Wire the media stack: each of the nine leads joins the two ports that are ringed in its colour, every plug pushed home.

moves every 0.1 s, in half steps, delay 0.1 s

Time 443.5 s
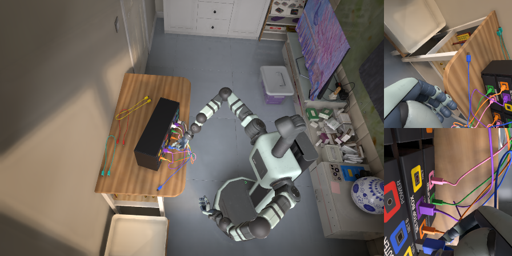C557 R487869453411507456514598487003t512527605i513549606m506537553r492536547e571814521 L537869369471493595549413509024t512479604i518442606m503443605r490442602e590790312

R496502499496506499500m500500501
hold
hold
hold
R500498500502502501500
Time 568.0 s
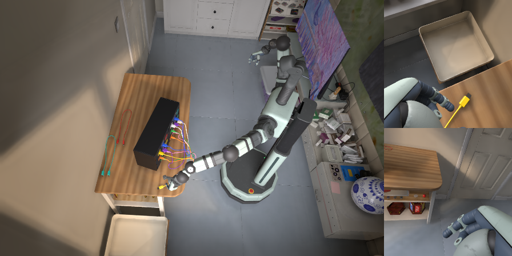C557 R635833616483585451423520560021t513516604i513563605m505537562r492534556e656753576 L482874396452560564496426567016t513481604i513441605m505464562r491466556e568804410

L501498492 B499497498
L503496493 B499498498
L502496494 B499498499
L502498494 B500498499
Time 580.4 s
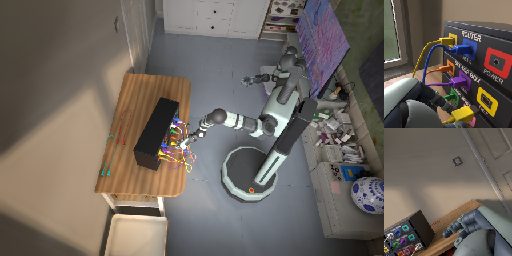C557 R621862589442509419419488557021t513516604i513563605m505537562r492534556e699807620 L493887469429564530540500592005t514473604i513448605m506463554r491464548e556797465

L499500497
hold
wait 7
L499500497
L496498499
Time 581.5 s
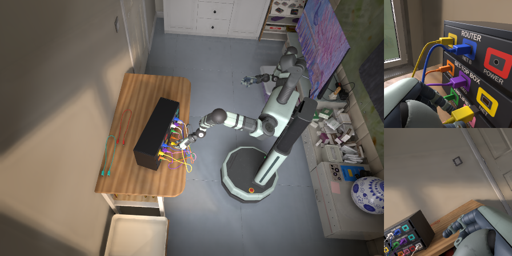C557 R621862589442509419419488557021t513516604i513563605m505537562r492534556e699807620 L493888469429564530540500592005t514473604i513448605m506463554r491464548e555797465

L492498499499500497500
L487498499
L486496498499500497500
L486496497497500497500
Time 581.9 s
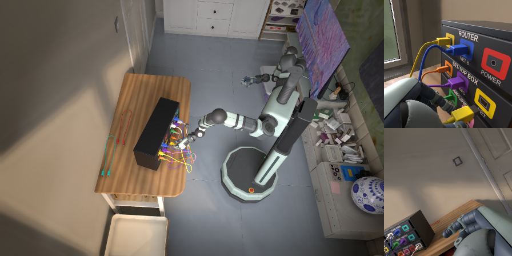C557 R621862589442509419419488557021t513516604i513563605m505537562r492534556e699807620 L491887469430565530540501592005t514473604i513448605m506463554r491464548e555797465

L490496498t500495499
L494498500499500497500
hold
hold
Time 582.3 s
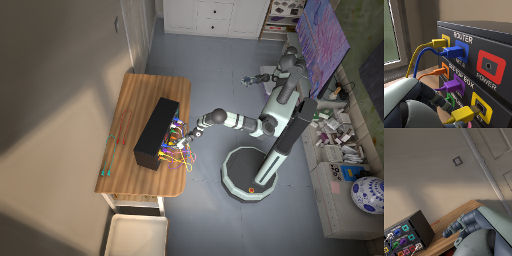C557 R621862589442509419419488557021t513516604i513563605m505537562r492534556e699807620 L488887469432567529540501592005t514474604i513449604m506463554r491464548e556797465

hold
L499498497
L496496499
L496498499
L496498500
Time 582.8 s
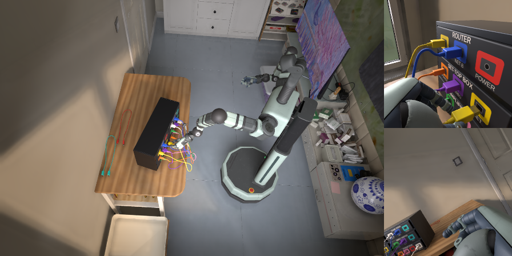C557 R621862589442509419419488557021t513516604i513563605m505537562r492534556e699807620 L488887469432567529540501592005t513474604i513449604m506463554r491464548e556797465

L496500500
L497500501
L497500501
hold
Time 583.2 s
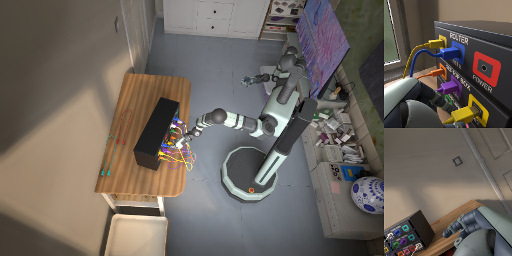C557 R621862589442509419419488557021t513516604i513563605m505537562r492534556e699807620 L487887469432567529540501592005t513474604i513449604m506463554r491464548e556797465

R501498498 L498498499
Lt501493498i501506498
Lt501491498i501508498
Lt501490497i501509497m500500499r500500499
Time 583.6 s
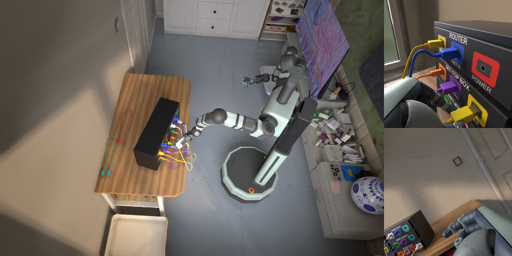C557 R621861589442509419419488557021t513516604i513563605m505537562r492534556e699807620 L487887469432567529540501592005t513473604i513449604m506463554r491464548e556797465

L498500499t502488496i502511496
Lt502487496i502513496
L496500500
hold
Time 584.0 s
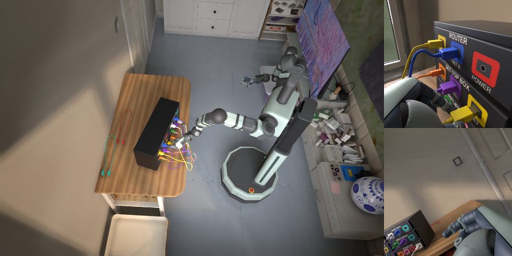C557 R621861589442509419419488557021t513516604i513563605m505537562r492534556e699807620 L487887469432567529540501592004t513473604i513449604m506463553r491464547e555797465

L495498502
L491498505
L488498508
L487496510
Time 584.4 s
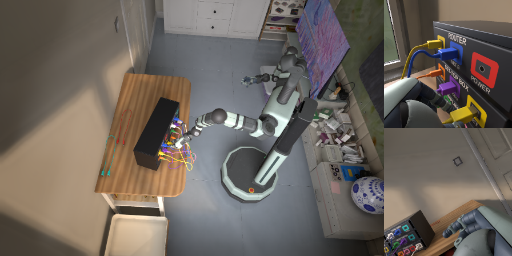C557 R622861589442509419419488557021t513516604i513563605m505537562r492534556e699807620 L486887469432567528539501592004t512472604i513449605m506463553r491464547e555798465

L491498507503500499500
L494498504508500497500
L496496500514500497500
L496498500517502496500
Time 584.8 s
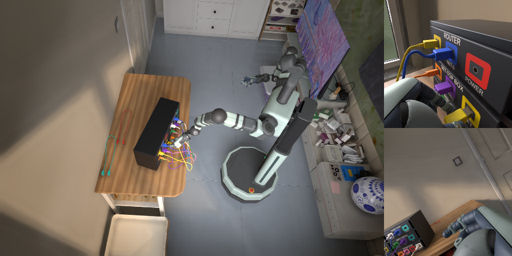C557 R621861589442509419419488557021t513516604i513563605m505537562r492534556e699807620 L485887471433568530539499592004t513472604i513449605m506463553r491464547e555797465

L496500500512502496500
L497500503495500502500
L498500506480500507500
L499500508472502510500
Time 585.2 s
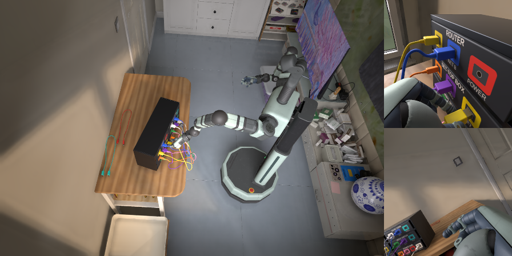C557 R622861589442510419419488557021t513516604i513563605m505537562r492534556e699807620 L484886470434567533539494592004t512472604i513449605m506463553r491464547e555796462

L500498506474502511500
hold
L497498503504500500500
L496498500515500495500
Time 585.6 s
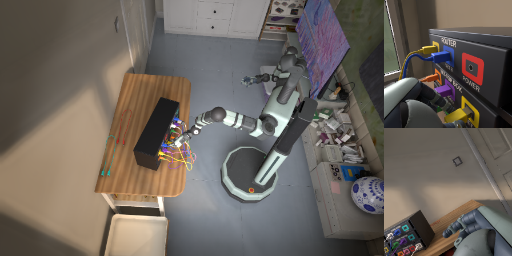C557 R621862590442509419419488557021t513516604i513563605m505537562r492534556e699807620 L485887471430568523540511591004t514472604i513448605m506463553r491464547e555800470

L496498500517500496500
L496498500510500497500
hold
L497498503502502501500
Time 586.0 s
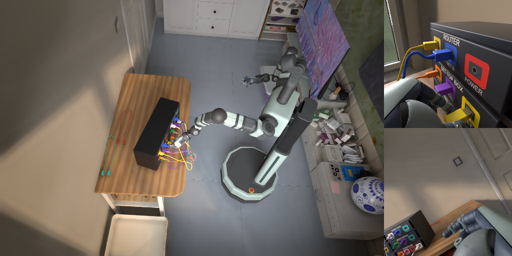C557 R622861589442510419419488557021t513516604i513563605m505537562r492534556e699807620 L485887471432568528539502592004t513472604i513448605m506463553r491464547e555798466

hold
hold
L499498502497500501500
L502498501495500502500
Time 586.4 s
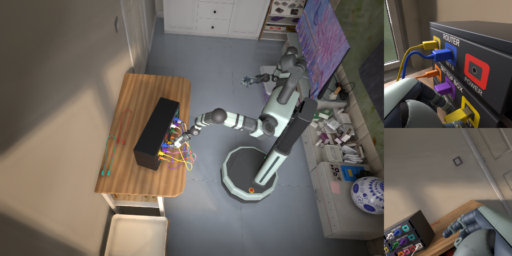C557 R622861589442509419419488557021t513516604i513563605m505537562r492534556e699807620 L485886471432568529540501592004t513472604i513448605m506463553r491464547e555798466

L502498501499500502500
L500496500504500500500
L499496502497500501500
L499498502490502504500i503514494
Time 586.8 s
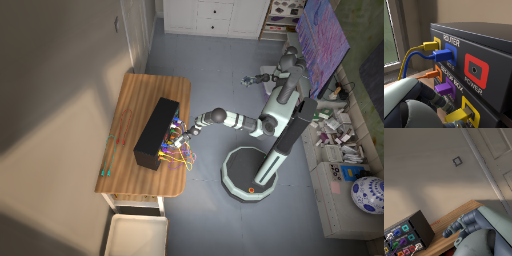C557 R621862590441509419419488557021t513516604i513563605m505537562r492534556e699807620 L485886471432568528539502592004t514472604i513448605m506463553r491464547e555798466

L499502504495502502500
L497502501504500500500
hold
L497498501
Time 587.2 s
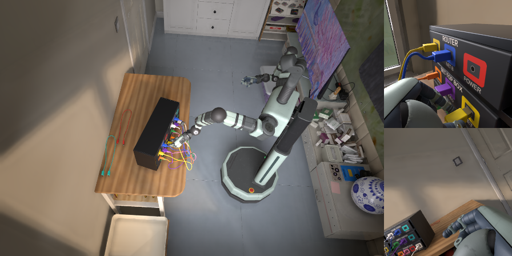C557 R621861590442509419419488557021t513516604i513563605m505537562r492534556e699807620 L485886471431568526540505592004t514472604i514449604m506463553r491464547e555799468

L495498502
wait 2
L497498501
L500498500
L500496500507500499500
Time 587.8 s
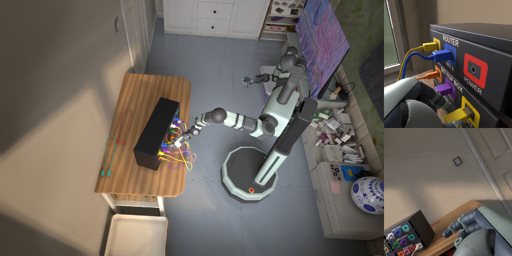C557 R621861589442509419419488557021t513516604i513563605m505537562r492534556e699807620 L485886471431568526540504592004t514472604i514449604m506463553r491464547e555799467

L499494502512500496500
L499494502497502503500
L497498501480502507500
L497502501490500504500
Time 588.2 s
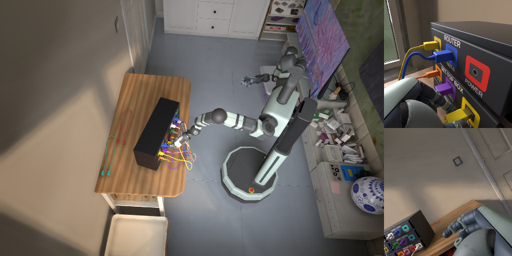C557 R621861589442510419419488557021t513516604i513563605m505537562r492534556e699807620 L485886471432567528540502592004t514472604i514449604m506463553r491464547e556797466

L497504501506500500500
L497502501t501488496i501513496
L496498500
L495498502503500499500
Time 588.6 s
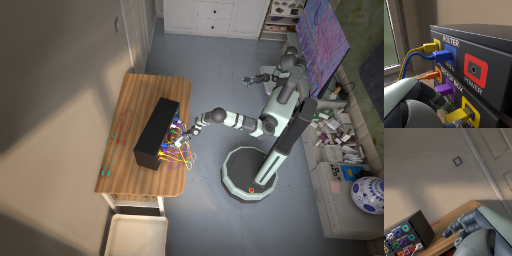C557 R622861589442510419419488557021t513516604i513563605m505537562r492534556e699807620 L485886471431567526540505592004t514472604i513449604m506463553r491464547e555799467

hold
hold
hold
L492498503t503481492i504521491
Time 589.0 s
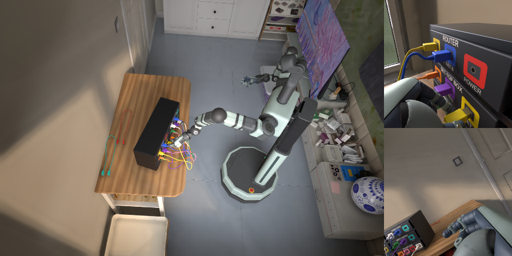C557 R622861589442509419419488557021t513516604i513563605m505537562r492534556e699807620 L485886471431568527539504592004t513472604i513448605m506463553r491464547e555798467

L489498506t504474488i506527486
L486498507
L485498509t504474488i506528486
L488500508
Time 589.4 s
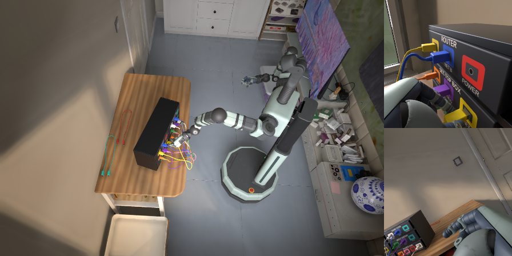C557 R622861589442509419419488557021t513516604i513563605m505537562r492534556e699807620 L483886471431568526539504592003t514471604i513449604m506463553r491464547e555799467

Li506527486
hold
hold
L490504504
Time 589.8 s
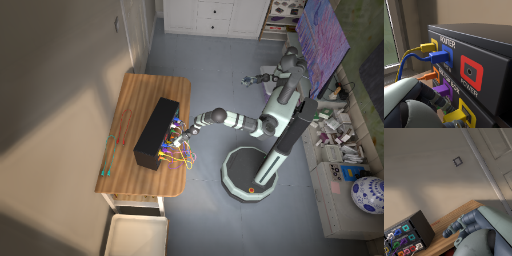C557 R622861589442509419419488557021t513516604i513563605m505537562r492534556e699807620 L483886471431568526539504592003t513471604i513449604m506463553r491464547e555799468

L487508501
L487508501
hold
L489500506
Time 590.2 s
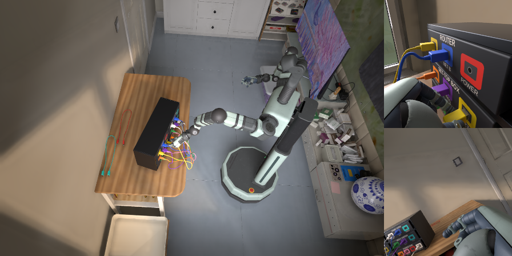C557 R622861590441509419419488557021t513516604i513563605m505537562r492534556e699807620 L483887471431568526539504592003t513471604i513449604m506463553r491464547e555800468

L490496509
L490496509
L491494511
hold
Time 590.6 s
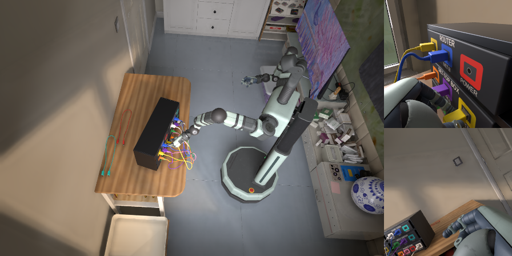C557 R622861589442509419419488557021t513516604i513563605m505537562r492534556e699807620 L483886471432568526539504592003t513471604i513449604m506463553r491464547e555799468

L490496509
L491500507
L490502504501502503500
hold
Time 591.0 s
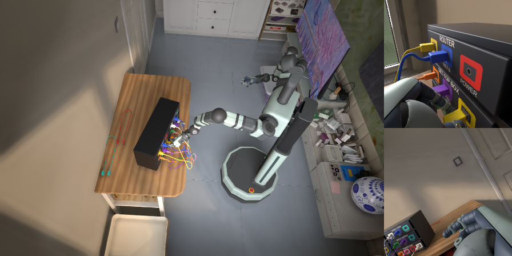C557 R622861589442509419419488557021t513516604i513563605m505537562r492534556e699807620 L483886471431568526539504592003t513471604i513449604m506463553r491464547e555799468

hold
hold
L488506504
L487508501
L487508501
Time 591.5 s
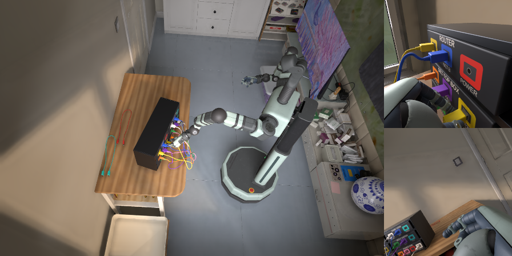C557 R622861589442509419419488557021t513516604i513563605m505537562r492534556e699807620 L483887471431568526539504592003t513471604i513449604m506463553r491464547e555800468

hold
L488504504
L489500506
L490498509
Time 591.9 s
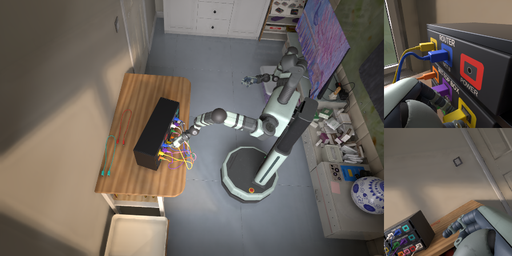C557 R622861589441509419419488557021t513516604i513563605m505537562r492534556e699807620 L483887471431568527540504592003t514471604i513449604m506463553r491464547e555800467

L489496511
L490496509
hold
L489500506
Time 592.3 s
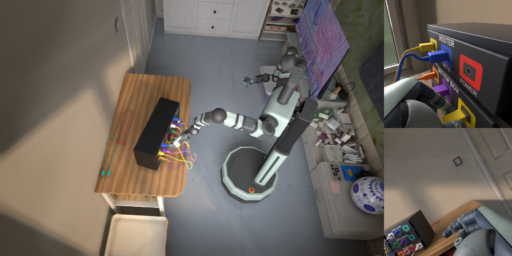C557 R622861589442509419419488557021t513516604i513563605m505537562r492534556e699807620 L483887471432568526539504592003t513471604i513449604m506463553r491464547e555800468

L488502504
hold
L490502504
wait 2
L497502501t504477490i504523489
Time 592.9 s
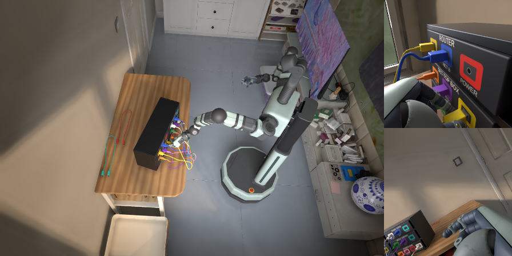C557 R622861589442509419419488557021t513516604i513563605m505537562r492534556e699807620 L483887471431568526539504592003t513471604i513449604m506463553r491464547e555800468

L505502498t504480492i504520491
L509500495t503482493i503518493
L511498494t502484494i503517494
Lt500488496i502513496
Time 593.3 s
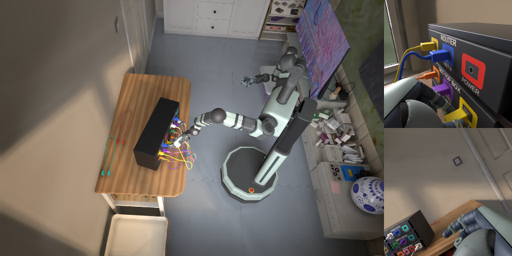C557 R621862590441510420419489558021t513516604i513563605m505537562r492534556e699807620 L483887471431567527540504592003t515472604i513449604m506463553r491464547e555799467

L509500495t500487496i502515495
Li501516494
Li502515494
Lt500489496i502511496
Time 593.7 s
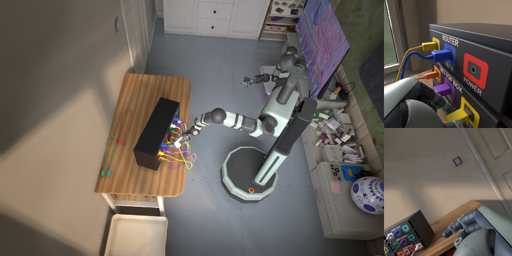C557 R621862590441510419419488557021t513516604i513563605m505537562r492534556e699807620 L484887470431567527540504592004t515473604i513449605m506463553r491464547e555799467

Lt500496499i501504499
Lt500500499i500499500
Lt500501500
Li500499500
Lt500501500i500499500
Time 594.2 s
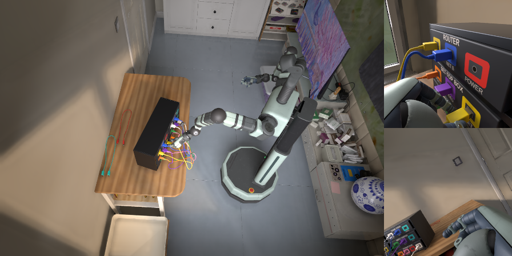C557 R621861589442509419419488557021t513516604i513563605m505537562r492534556e699807620 L485887470431567527540504592006t516474604i513447605m506463553r491464547e555799466

Lt500503500i500497500
L501498498t499506500i499495500m500501503r500501502
Lt498505500m500501506r500502505
Lt498503500m499501507r500502506
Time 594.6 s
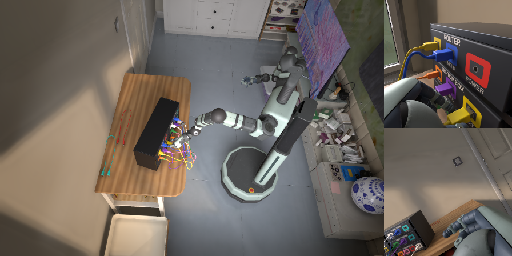C557 R621862589442509419419488557021t513516604i513563605m505537562r492534556e699807620 L485887470431567527540504592012t515478605i513444605m506463554r491464548e555799466

Li500499500r500501505
Lt499500500m500500502r500500504
Lm500500502
L509500495r500500502
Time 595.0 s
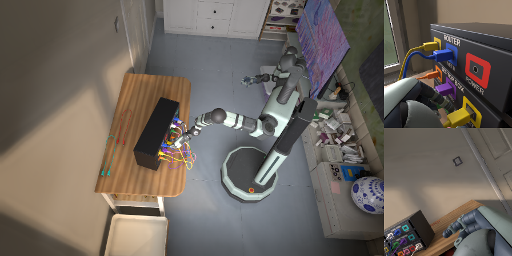C557 R621862589442509419419488557021t513516604i513563605m505537562r492534556e699807620 L485887470431567527540504592014t513480604i513442605m505464560r491466554e555799466

L516502492m500500502
L519502490
L518502492m500499501
hold
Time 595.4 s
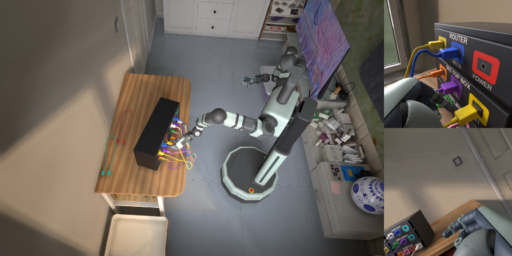C557 R621861589442509419419488557021t513516604i513563605m505537562r492534556e699807620 L488887469431567527540504592014t513480605i513442605m505464562r491466555e555798466

L503500497
hold
hold
L501500498505494498500t499496500i500503500
L501502498510490496500t499495500i500504500
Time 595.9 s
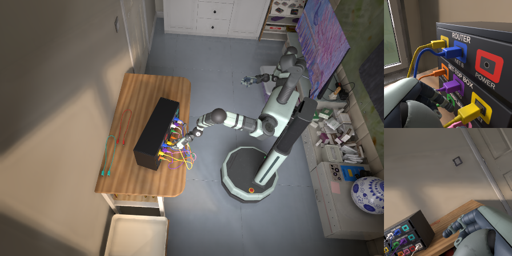C557 R621862590442509419419488557021t513516604i513563605m505537562r492534556e699807620 L488887469431567527539504592015t513480605i513442605m505463562r491466555e555798466

L500502500510490496500i500505500
L502502501508492497500t500495500i500505500
Lt500496500i500505500
Lt500496500i500505500
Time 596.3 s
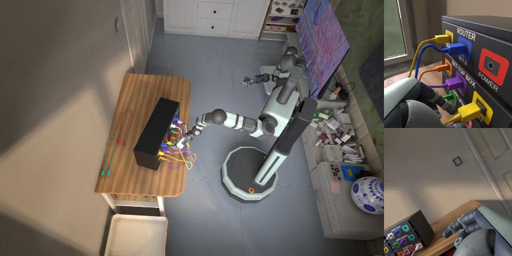C557 R621861589442509419419488557021t513516604i513563605m505537562r492534556e699807620 L488888469431568527533497594006t512474605i513447605m505463562r491466555e555798465

Lt500495500i501505500
Lt500495500i501505500
Lt500495500i501505500
Lt500500499i500506500
